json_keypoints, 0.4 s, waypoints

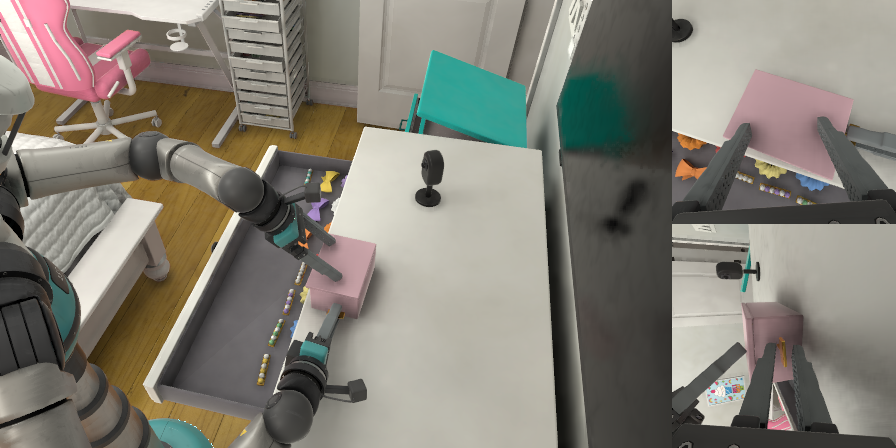R 443 -241 122, 75 60 -29, -28 -12 -95, 17. L 492 -161 171, 54 -27 -80, -45 -89 0, 73. Camera 156 -672 891, 39 57 -72, 82 -57 -1
{"right": {"points": [353.1, -312.8, 156.8, 447.9, -238.8, 139.4, 437.4, -243.2, 103.7]}, "left": {"points": [427.4, -128.6, 267.2, 471.2, -202.8, 171.5, 513.0, -119.2, 171.5]}}

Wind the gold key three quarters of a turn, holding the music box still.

{"right": {"points": [341.5, -321.6, 157.2, 437.0, -248.9, 138.5, 425.5, -252.5, 103.0]}, "left": {"points": [429.2, -130.2, 258.0, 471.6, -203.2, 160.7, 513.1, -119.2, 160.8]}}
